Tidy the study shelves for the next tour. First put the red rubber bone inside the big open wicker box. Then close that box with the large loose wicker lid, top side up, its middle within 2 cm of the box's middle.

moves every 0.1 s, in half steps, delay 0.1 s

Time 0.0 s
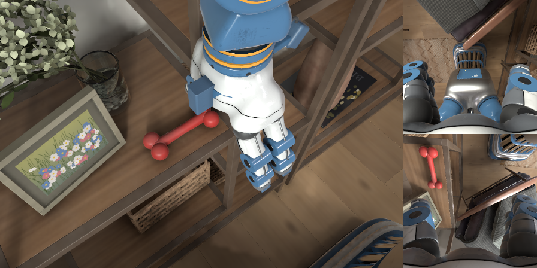C559 R507585301500600500559500419115t500428616i515570617m485570617e581514315 L541579199500600500441500581114t500572616i515429617m485429617e617518209

hold
R492522500505498495500t500505500i500494500m500494500
R478560499514496485500t500511500i500488500m500488500
R468584497522496478500t500511500i500489500m500489500
R466590496523494479500t500510499i500490499m500490499
R468588497521494480500t500510499i500490499m500490499 L502498500
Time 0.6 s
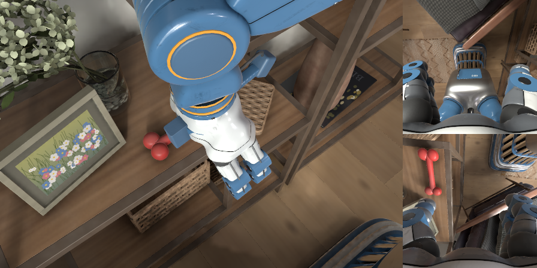C559 R501601301514598514562502421096t500440616i515558618m485558618e564520309 L541579199500600500441500581114t500572616i515429617m485429617e617518209

R467586498521494480500t500511500i500489500m500489500
R476564498516496485500t500511500i500488500m500488500
R490530500508498494500t500512500i500488500m500488500
Rt500511500i500488500m500488500
Rt500511500i500488500m500488500
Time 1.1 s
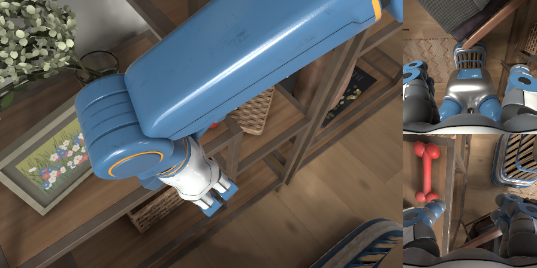C559 R496614301524594525565504424061t500457616i515541618m485541618e550528303 L541579199500600500441500581114t500572616i515429617m485429617e617518209

Rt500502500i500498500m500498500
Rt500509498i500493498m500493498
Rt500505500i500496500m500496500
Rt500505499i500495499m500495499
R501506504499500498500t500511497i500491498m500491498
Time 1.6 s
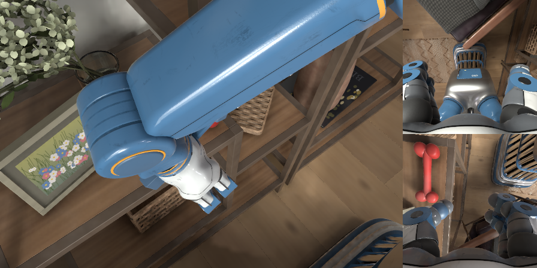C559 R496614301524594525565504424047t500464616i515534617m485534617e550528303 L541579199500600500441500581114t500572616i515429617m485429617e617518209

R499514512497502495500t500502500i500499500m500499500e489508493
R497524522496504493500t500498501e482512488
R496530528496504491500i500503501m500503501e477516484
R493536537496504491500t500497501e474522481
R489536545495504495500e473524475
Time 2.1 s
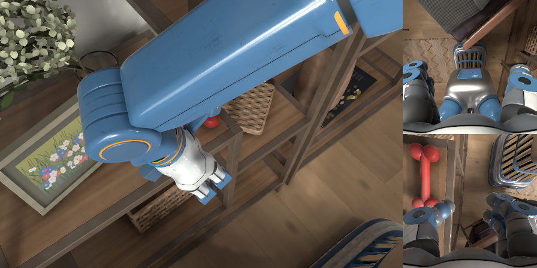C559 R495622308532593520562496422045t500465616i515533617m485533617e545532300 L541579199500600500441500581114t500572616i515429617m485429617e617518209

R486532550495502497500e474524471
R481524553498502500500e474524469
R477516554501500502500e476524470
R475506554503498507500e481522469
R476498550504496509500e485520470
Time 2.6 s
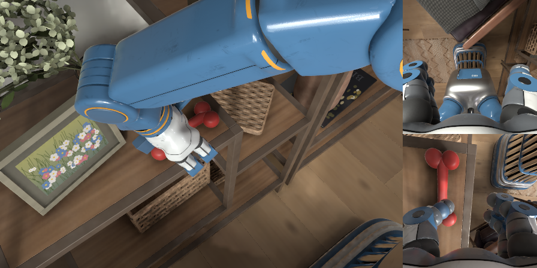C559 R490627322531593519562496421045t500465616i515533617m485533617e538538292 L541579199500600500441500581114t500572616i515429617m485429617e617518209

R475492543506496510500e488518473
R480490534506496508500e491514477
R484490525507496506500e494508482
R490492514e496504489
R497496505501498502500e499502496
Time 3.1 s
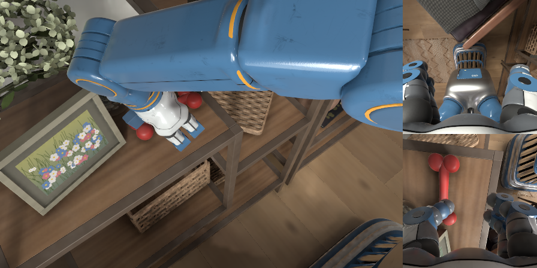C559 R485625330524594524564503424045t500465616i515533617m485533617e535542287 L541579199500600500441500581114t500572616i515429617m485429617e617518209

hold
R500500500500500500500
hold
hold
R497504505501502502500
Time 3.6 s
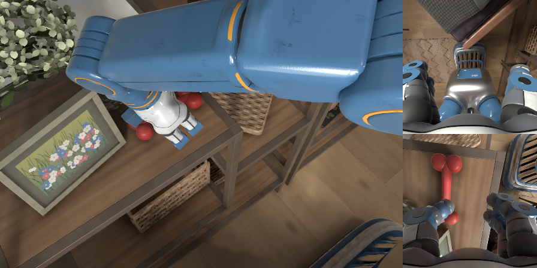C559 R484625330524594525564504424045t500465616i515533617m485533617e535542287 L541579199500600500441500581114t500572616i515429617m485429617e617518209

R488514516502504509500e491514486
R476522531506504518500e484526472
R468518542509504523500e483532467
R470508540511504521500e486528472
R481502526509502514500e492516482
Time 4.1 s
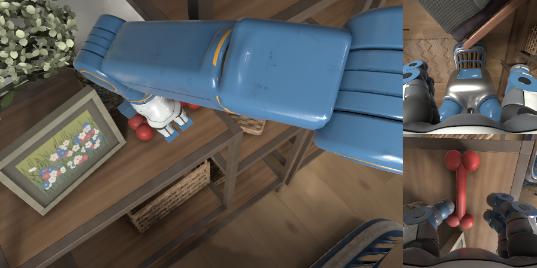C559 R478629338511595530560518422045t500465616i515533617m485533617e531548281 L541579199500600500441500581114t500572616i515429617m485429617e617518209

R493500511e498506491
hold
hold
R503514505t500501500
R504528509t500505500i500496500m500496500
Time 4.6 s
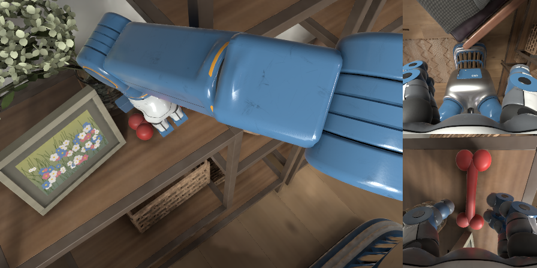C559 R478630340509594532559521422045t500465616i515533617m485533617e531550280 L541579199500600500441500581114t500572616i515429617m485429617e617518209

R504532511
R504528511t500505500i500496500m500496500
R502524509t500505500i500496500m500496500
R503518507t500505500i500496500m500496500
R501510502t500505500i500496500m500496500
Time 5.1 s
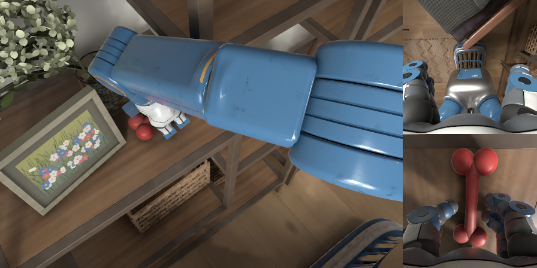C559 R478637342509594532560520422032t500473616i515527617m485526616e529553282 L541579198500600500441500581114t500572616i515429617m485429617e617518209

Rt500505500i500496500m500497501
Rt500505500i500496500m500497501
Rt500505500i500496500m500497501
Rt500506500i500496500m499497501
Rt500506500i500495500m499497501
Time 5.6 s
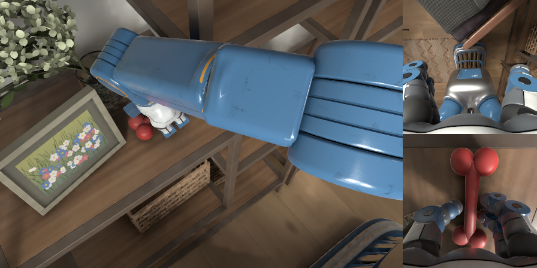C559 R478638342509595532560520422019t500480616i515522617m486521617e529553282 L541579199500600500441500581114t500572616i515429617m485429617e617518209

Rt500506500i500495500m499497501
Rt500506500i500495500m499502501
Rt500500499i500495500
Rt500502499i500499500m499500500
R500502500t500504497i500498498m499497499
R500496498t500507497i500497498m499496499
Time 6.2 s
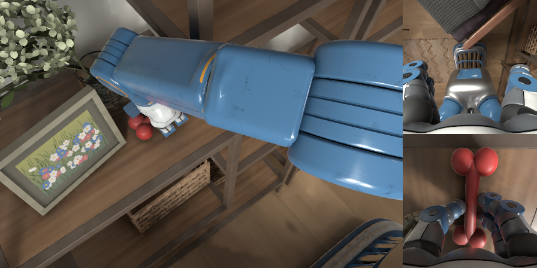C559 R478638342509594532560521422014t500483616i515519618m485520617e529553282 L541579198500600500441500581114t500572616i515429617m485429617e617518209

R501488496m499496499
R500478492i500496498
R501472488m500495498e510488486
R506468477
R512466460502502499500
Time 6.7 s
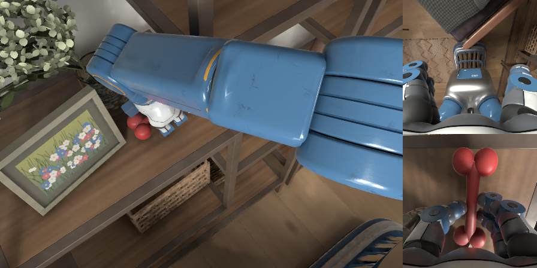C559 R479632339509594532560521422012t500484616i515519617m485520617e531550279 L541579199500600500441500581114t500572616i515429617m485429617e617518209

R522474433507506496500
R530486408510508492500e529494423
R533496397512508493500e531504411
R529504396514506493500e531514411
R526516397515506495500e531526411
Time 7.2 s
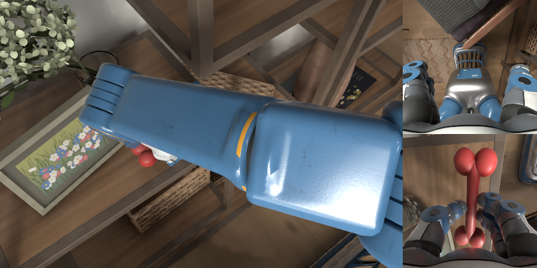C559 R485629315515590540556525421012t500485616i515519617m485519617e539548259 L541579199500600500441500581114t500572616i515429617m485429617e617518209

R523532401519506498500e529540412
R518554416523508499500e522562417
R512574433524508502500e511584427
R502592455526506504500e502600441
R496600474525506506500e494610457
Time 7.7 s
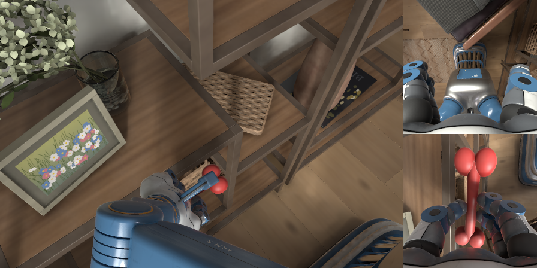C559 R489643295518581555551540424012t500485616i515519617m485519617e543567238 L541579199500600500441500581114t500572616i515429617m485429617e617518209

R488604499525506508500e489610477
R481602518522504511500e483610494
R474594539519504515500e479604509
R467584552519504517500
R464576565519502517500
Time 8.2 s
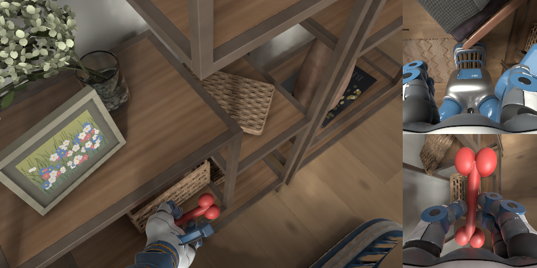C559 R484670299515569571543560433011t500485616i515519617m485519617e538597238 L541579198500600500441500581114t500572616i515429617m485429617e617518209

R465566568515500516500
R479538544507500512500
R492510515
hold
hold
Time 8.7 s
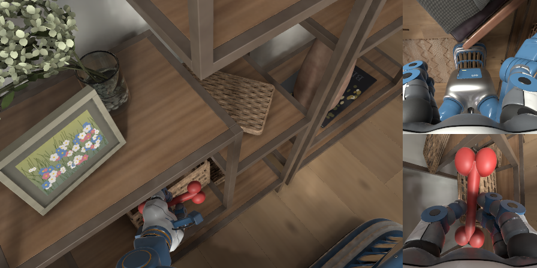C559 R478682310509563577536570438011t500485616i515519617m485519617e535607244 L541579198500600500441500581114t500572616i515429617m485429617e617518209

Rt500503499i500495498m501495498
hold
hold
R500496500
hold
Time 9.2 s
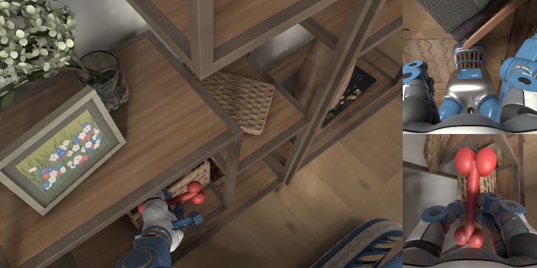C559 R478682310509563577536570438011t500484617i515518617m485518617e535607244 L541579199500600500441500581114t500572616i515429617m485429617e617518209

hold
hold
R484524533506500508500
R469548569510500517500e485566548
R466558584511498521500e486574558
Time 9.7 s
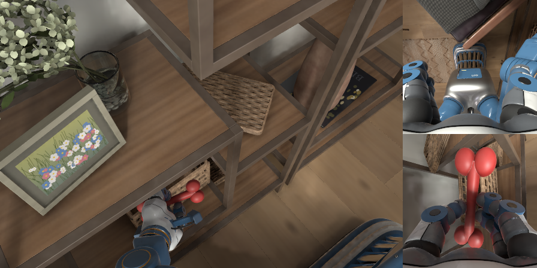C559 R475687317506561579532574441011t500484617i515518617m485518617e533614249 L541579198500600500441500581114t500572616i515429617m485429617e617518209

R468554583509496521500e490566561
R472554586507496522500e493562564
R475554587505496524500e497558563
R479552588502494525500e500550562
R485548583500494527500e496536559
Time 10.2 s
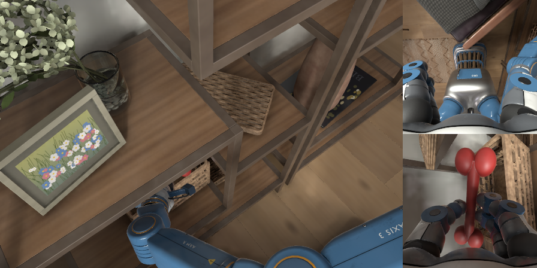C559 R468701340491555583517583447011t500484617i515518617m485518617e532630266 L541579199500600500441500581114t500572616i515429617m485429617e617518209

R490538559494500527500e496520544
R494526534487508528500t500505497i500497498m501497498e497508528
R496516516483514527500e496500518
R500516508482518524500
R500516502482520524500
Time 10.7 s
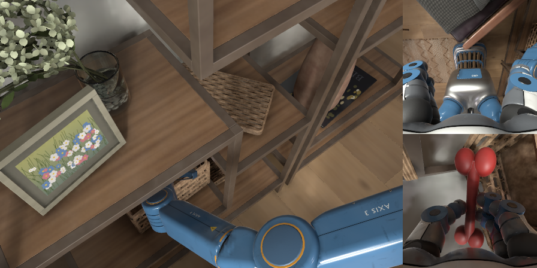C559 R467709350484559579494579439011t500485616i515518617m486519617e531633275 L541579199500600500441500581114t500572616i515429617m485429617e617518209

R500514502482520524500
R500514502480520524500
R500514502482520524500
R498514500482520524500
R500514500482520524500
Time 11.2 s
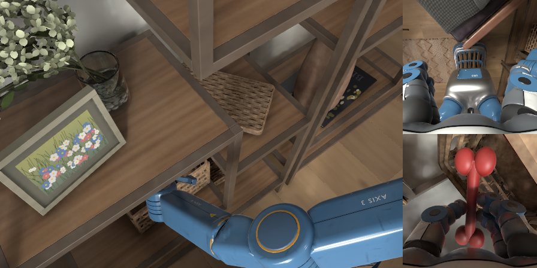C559 R467713350484569570462561431011t500485616i515518617m486519617e529631278 L541579199500600500441500581114t500572616i515429617m485429617e617518209

R500514502482522523500
R500516502482522523500
R498516500480520522500
R499516498480522522500
R499518498482522523500
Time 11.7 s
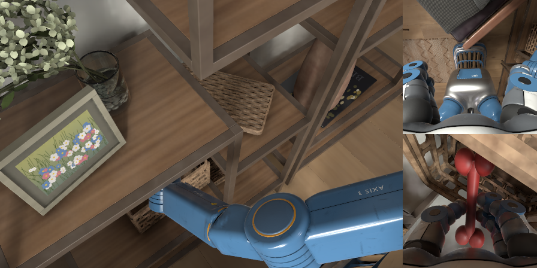C559 R467718350481577562437539433011t500485616i515518617m486519617e528629282 L541579199500600500441500581114t500572616i515429617m485429617e617518209

R499520498482522523500
R500520498482522523500
R501520496482522523500
R502522492481524520500
R502522492481522518500
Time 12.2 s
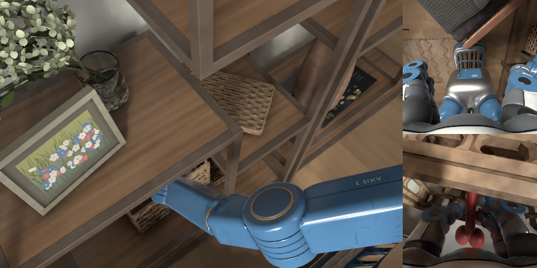C559 R467723349477581554419515443011t500485616i515518617m486519617e528630286 L541579199500600500441500581114t500572616i515429617m485429617e617518209

R503514497489512512500
hold
hold
R498498500500500500500
hold
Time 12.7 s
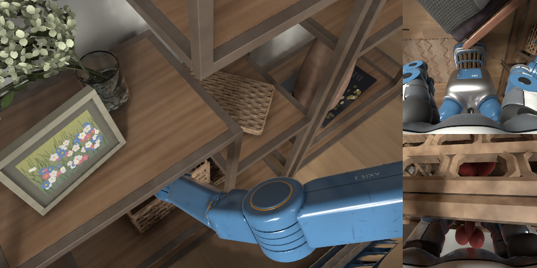C559 R467726348476583550414506449011t500485616i515518617m486519617e527630287 L541579199500600500441500581114t500572616i515429617m485429617e617518209

Rt500503498m500495498
hold
hold
R502500500
hold
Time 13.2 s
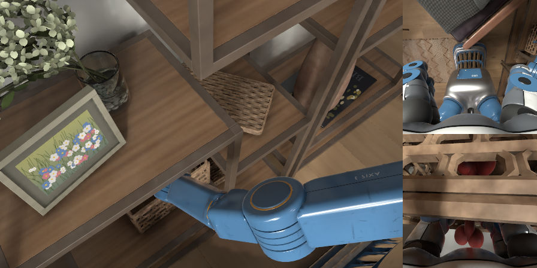C559 R467726349476583550414506449011t500484616i515518617m486518616e528630287 L541579199500600500441500581114t500572616i515429617m485429617e617518209

R500500500
R500500500
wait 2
Rt500502499i500498499m500498499
Rt500501500i500499500m500499500
Rt500499500i500501500m500501500
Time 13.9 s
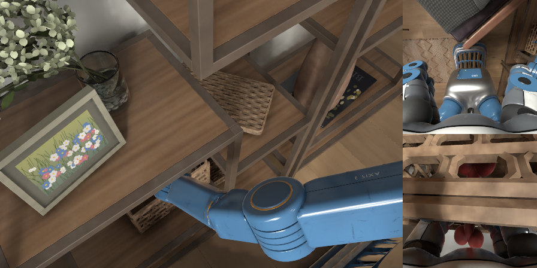C559 R467726349476583550414506449012t500484616i515518617m486518617e528630287 L541579199500600500441500581114t500572616i515429617m485429617e617518209

Rt500498500i500502500m500502500
Rt500498500i500503500m500503500
Rt500495500i500504500m500504500
Rt500489499i500510500m499510500
Rt500485500i500515501m499515501
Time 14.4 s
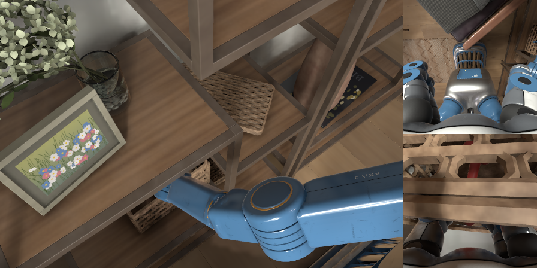C559 R467726349476583550414506449022t500479616i515522617m486523617e528630287 L541579199500600500441500581114t500572616i515429617m485429617e617518209

Rt500482500i500519501m499517501
Rt500481500i500519501m500519501
Ri500512500m500513500
Rm500507499
hold
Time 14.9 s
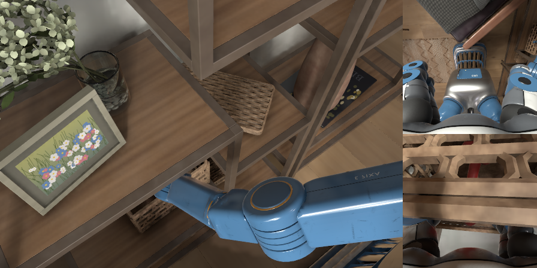C559 R467726349476583550414506449062t500458616i515542618m485542618e528630287 L541579199500600500441500581114t500572616i515429617m485429617e617518209

R500500500
hold
hold
R500490502506490491500t500503500i500497500m500497501
R499478504515480481500t500505500i500495500m500495501
R499474504520476478500
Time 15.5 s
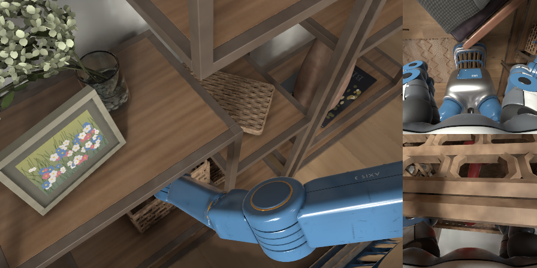C559 R467725349477582552417512445064t500456616i515543618m485543617e527630286 L541579199500600500441500581114t500572616i515429617m485429617e617518209

R499476504519476480500t500505500i500495500m500495500
R499476504518476477500t500505500i500495500m500495500
R499476504518478477500t500505500i500495500m500495500e504504482
R501478504520478478500t500505500i500494500m500494500
R501480502520478478500t500506500i500494500m500494500
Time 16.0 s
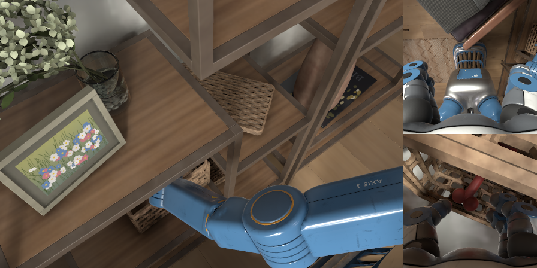C559 R467718350481577561436538433050t500463616i515536618m485536618e528630282 L541579199500600500441500581114t500572616i515429617m485429617e617518209

R500480498518478477500t500506500i500494500m500494500
R502482499518478476500t500506500i500494500m500494500
R502482500518478476500t500506500i500494500m500494500
R500484500518478477500t500506500i500494500m500494500
R502482500518478477500t500506500i500494500m500494500
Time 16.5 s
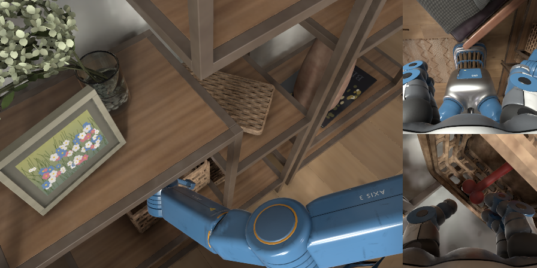C559 R467713350484570570463561430034t500471616i515528618m485528618e529631278 L541579199500600500441500581114t500572616i515429617m485429617e617518209

R502482499518480477500t500506500i500494500m500494500
R506482493517482479500t500506500i500494500m500494500
R512482484516484485500t500506499i500494499m500494499
R530478462508490500500t500506499i500494499m500494499
R549476442501498515500t500506500i500494500m500494500
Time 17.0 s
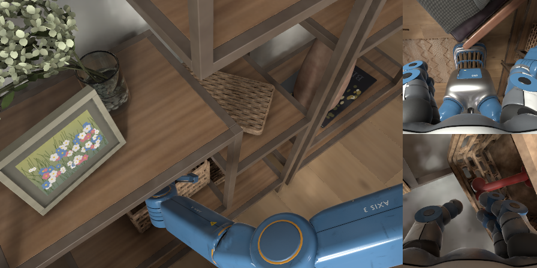C559 R470708345481562576486575436017t500481616i515520617m485519617e531630267 L541579199500600500441500581114t500572616i515429617m485429617e617518209

R566476429496502524500i500495500m500495500
R574478429494502527500t500505500i500495500m500495500
R582480433491500529500t500505500i500493503m500493503
R585482438489498528500t500505500i500493502m500493502
R590480443490498526500t500505500i500492500m500492500
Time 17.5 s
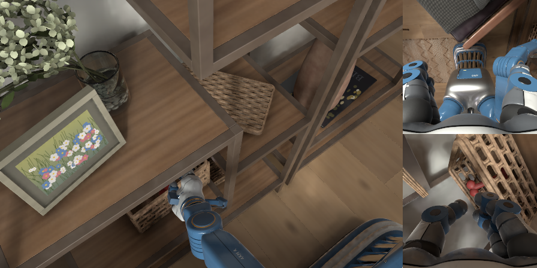C559 R490702326465560572468565431004t500487616i515514622m485514622e544621239 L541579199500600500441500581114t500572616i515429617m485429617e617518209

R592480452490498526500t500502499i500494498m500494498e552468438
R596478469490498526500t500507496i500491496m500491496e537466455
R597474490490496526500t500512491i500487493m500487493e523472473
R595472514490498524500t500515489i500484491m500484491e504484493
R590468538491500522500t500500501i500498499m500498499e485500513
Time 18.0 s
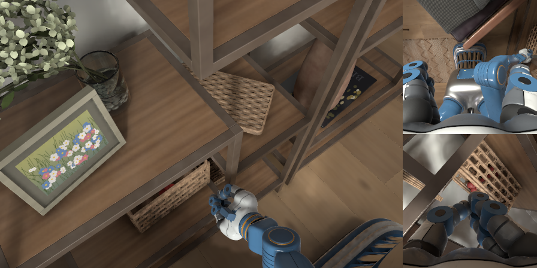C559 R516696320449556566456549424000t500495612i516503617m484503617e552613228 L541579199500600500441500581114t500572616i515429617m485429617e617518209

R576466559491500520500t500499502
R563464572490500518500t500498503i498502501m502502501
R546460583486502515500t500497502i498502501m502503501
R530460589484502515500t500497502e416516601
R508462596485504513500e414508619
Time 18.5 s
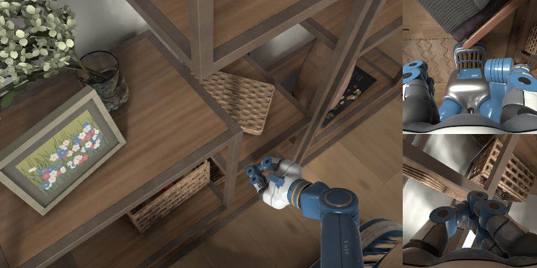C559 R532685339441554560448532421000t500494614i517506618m483504618e538618244 L541579198500600500441500581114t500572616i515429617m485429617e617518209

R491466601483504510500t500500501i499498499m502500500e428504621
R480472600482504508500t500501500i499498499e444500616
R474478601480504506500e451490612
R468484601481506502500t500499500i499499499e462482610
R466488601480506499500e468474608
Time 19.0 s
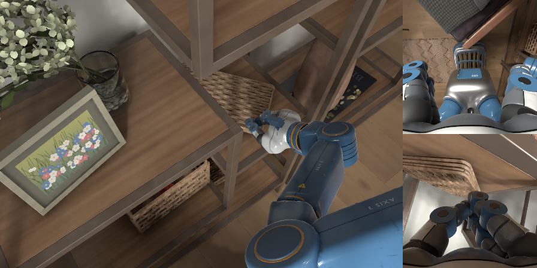C559 R526679367440559553443514419000t500494615i516505618m483504618e523617276 L541579199500600500441500581114t500572616i515429617m485429617e617518209

R466494601481506495500
R466498601481508493500t500500501
R466498601481508493500t500500501
R468500601483508492500e502476595
R468502601484510490500t500499500i499499500e509482591
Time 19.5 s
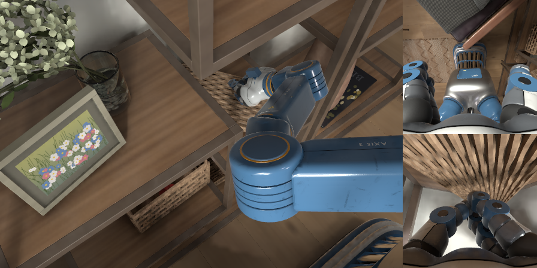C559 R518678395446571545438503422000t500494615i516506618m483504618e521609304 L541579199500600500441500581114t500572616i515429617m485429617e617518209

R470502602484510488500e515480592
R472500602484512488500e522486589
R474500594488512489500
R484500558494506492500
Rt500498501i499500500m502502501
